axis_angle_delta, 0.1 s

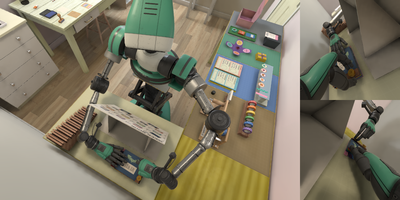R 569 84 774, -6 38 -92, -8 92 38, 30, tips 55 104 75, 27 144 97, 4 153 102, -18 145 97, -39 123 85. L 529 281 849, -4 -5 -100, -10 99 -5, 32, tips 15 -23 125, 24 -70 125, 6 -71 125, -10 -40 65, -22 -39 58. Base. Camera 620 309 1739, -44 -23 -87, -54 84 5

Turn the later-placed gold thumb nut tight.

right position: -0.2 -0.2 -0.9; rotation: -0.98 0.20 0.03 5.1; gripper: 1.3; thumb: 0.0 0.0 0.0; index: 0.0 -0.3 0.3; middle: 0.0 -2.5 1.9; ring: 0.0 -0.8 0.8; little: 0.0 0.0 0.0
left position: 0.1 0.3 1.6; gripper: 5.5; thumb: 0.0 1.4 0.0; index: 0.0 -1.4 0.0; middle: 0.0 -1.4 0.0; ring: 0.0 0.0 0.1; little: 0.0 0.0 0.1
base: 0.0 0.0 0.0
